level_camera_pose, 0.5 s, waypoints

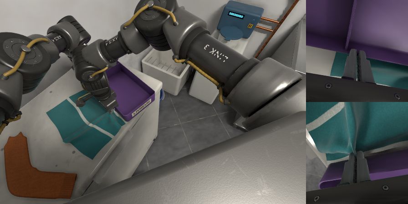R -193 588 335, 0 100 0, -71 0 70, 2. L -304 562 487, 0 100 0, 70 0 -72, 4. Base. Camera 1489, 0 84 54, 100 0 0
R452647334500600500429500570002 L424641372500600500570500428004 B500500500

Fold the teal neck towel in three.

R458641329500600500429500570000 L424642372500600500570500428007
